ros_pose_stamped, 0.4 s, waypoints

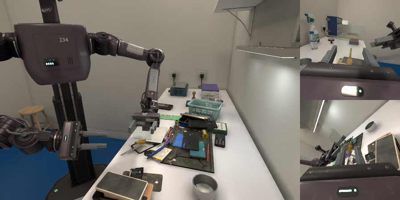R 549 80 927, 30 94 -14, 65 -31 -70, 24. L 544 219 923, 78 -62 5, -62 -79 0, 72. Camera 1027 4 1214, -84 44 -32, 48 88 -3
right_pose: {position: {x: 0.5488, y: 0.0797, z: 0.9271}, orientation: {x: -0.733, y: -0.179, z: -0.342, w: 0.561}}
right_gripper: {position: 0.0239}
left_pose: {position: {x: 0.5442, y: 0.2190, z: 0.9227}, orientation: {x: 0.650, y: -0.226, z: 0.686, w: 0.237}}
left_gripper: {position: 0.0718}

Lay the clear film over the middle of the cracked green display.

right_pose: {position: {x: 0.5540, y: 0.1109, z: 0.9189}, orientation: {x: -0.760, y: -0.126, z: -0.311, w: 0.557}}
left_pose: {position: {x: 0.5448, y: 0.2188, z: 0.9226}, orientation: {x: 0.650, y: -0.226, z: 0.686, w: 0.237}}
left_gripper: {position: 0.0697}
